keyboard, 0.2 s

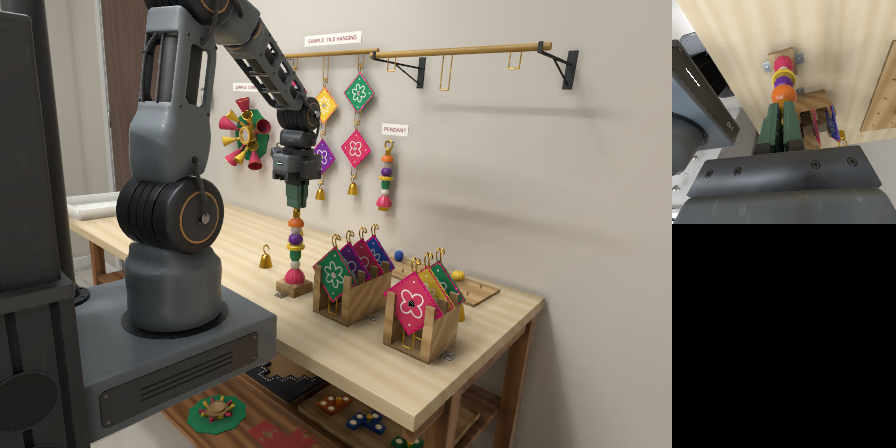R -77 197 933, 0 100 1, 71 -1 70, 5. Base. Camera 410, 1 25 97, 100 -5 0

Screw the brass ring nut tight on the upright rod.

> f1 e23 j1 x5
